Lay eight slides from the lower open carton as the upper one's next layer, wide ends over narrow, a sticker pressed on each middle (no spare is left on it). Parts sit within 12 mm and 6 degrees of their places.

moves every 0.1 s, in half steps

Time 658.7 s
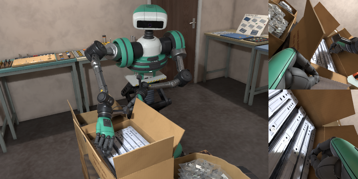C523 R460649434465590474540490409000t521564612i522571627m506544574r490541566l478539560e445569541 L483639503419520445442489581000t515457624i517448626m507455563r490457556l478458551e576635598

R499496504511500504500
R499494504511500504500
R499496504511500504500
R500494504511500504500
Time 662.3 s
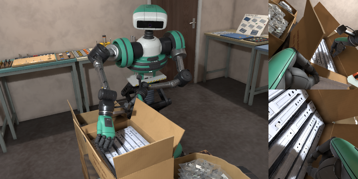C523 R460647437456590494540514409000t516540624i521558626m506544574r490541566l478539560e450573538 L482639503419521445442489581000t515457624i517448626m507455563r490457556l478458551e576635598

hold
Rt500503499
hold
Rt500501500
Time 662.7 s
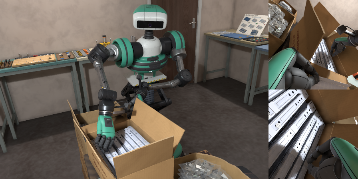C523 R460647437456590494540514409000t516545622i521558626m506544574r490541566l478539560e450573538 L482639503419521445442489581000t515457624i517448626m507455563r490457556l478458551e576635598

hold
hold
hold
hold
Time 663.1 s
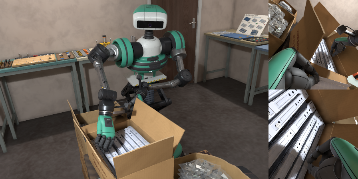C523 R460647437456590494540514409000t516545622i521558626m506544574r490541566l478539560e450573538 L482639503419521445442489581000t515457624i517448626m507455563r490457556l478458551e576635598

hold
hold
hold
hold
hold
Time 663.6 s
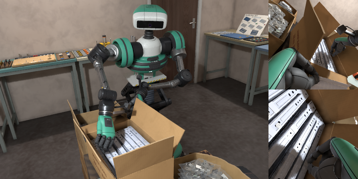C523 R460647437456590494540514409000t516545622i521558626m506544574r490541566l478539560e450573538 L482639503419521445442489581000t515457624i517448626m507455563r490457556l478458551e576635598

hold
hold
hold
hold
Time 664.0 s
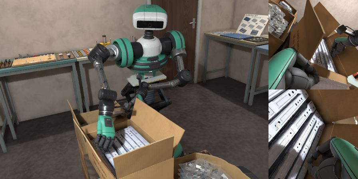C523 R460647437456590494540514409000t516545622i521558626m506544574r490541566l478539560e450573538 L482639503419521445442489581000t515457624i517448626m507455563r490457556l478458551e576635598

hold
hold
hold
hold
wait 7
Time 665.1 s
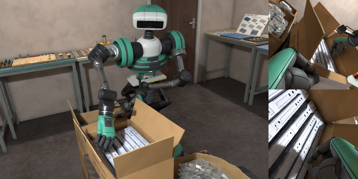C523 R460647437456590494540514409000t516545622i521558626m506544574r490541566l478539560e450573538 L482639503419521445442489581000t515457624i517448626m507455563r490457556l478458551e576635598

hold
hold
hold
hold
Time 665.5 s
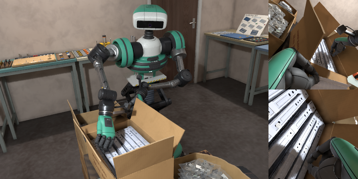C523 R460647437456590494540514409000t516545622i521558626m506544574r490541566l478539560e450573538 L482639503419521445442489581000t515457624i517448626m507455563r490457556l478458551e576635598

hold
hold
hold
hold
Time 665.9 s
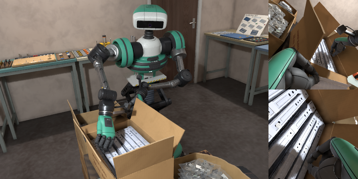C523 R460647437456590494540514409000t516545622i521558626m506544574r490541566l478539560e450573538 L482639503419521445442489581000t515457624i517448626m507455563r490457556l478458551e576635598

hold
hold
hold
hold
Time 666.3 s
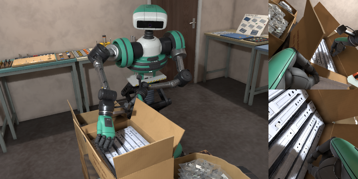C523 R460647437456590494540514409000t516545622i521558626m506544574r490541566l478539560e450573538 L482639503419521445442489581000t515457624i517448626m507455563r490457556l478458551e576635598

hold
hold
hold
hold
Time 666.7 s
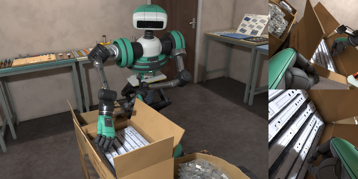C523 R460647437456590494540514409000t516545622i521558626m506544574r490541566l478539560e450573538 L482639503419521445442489581000t515457624i517448626m507455563r490457556l478458551e576635598

hold
hold
Rt499495502i500502500
Ri499502500
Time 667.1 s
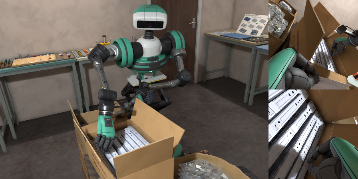C523 R460647437456590494540514409000t516544623i521558626m506544574r490541566l478539560e450573538 L482639503419521445442489581000t515457624i517448626m507455563r490457556l478458551e576635598

Ri499502500
Ri499502500
Ri500502500
Ri500502500
